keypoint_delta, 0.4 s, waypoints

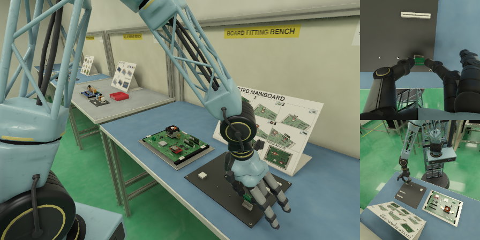R 189 469 457, 22 97 12, 62 -4 -78, 20, tips 0 -24 175, 30 101 174, 0 20 177, -30 100 175. Base. Camera 527, -2 41 91, 100 5 0

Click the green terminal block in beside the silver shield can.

R479486525509500488491501511t500521492i500496502m500471487r500500500 B500500500
